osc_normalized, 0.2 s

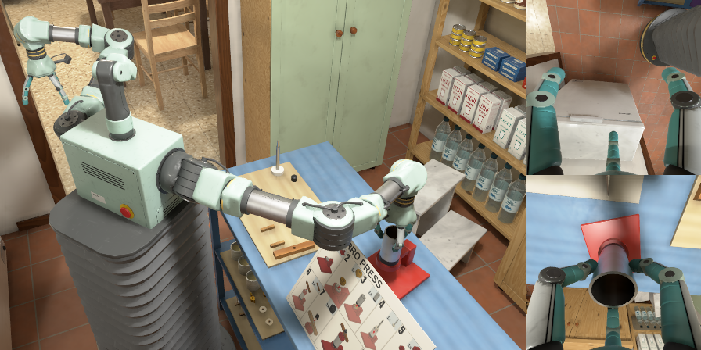R 337 -674 185, 0 0 -100, 87 49 0, 52, tips 0 -34 146, 29 17 146, -30 16 146. L 223 561 349, 0 0 -100, 0 -100 0, 142, tips 0 82 147, 71 -41 147, -71 -41 147. Base. Camera -704 -867 1246, 66 40 -64, 51 -86 -1

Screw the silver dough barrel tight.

[0.005, 0.003, -0.001, -0.003, 0.004, -0.616, 0.49, 0.000, 0.000, 0.000, 0.000, 0.000, 0.000, 0.000, 0.000, 0.000, 0.000, 0.000, 0.000, 0.000, 0.000, 0.000, -1.00, 0.000, 0.000, 0.000, 0.000, 0.000, 0.000, 0.000, 0.000, 0.000, 0.000, 0.000, 0.000]
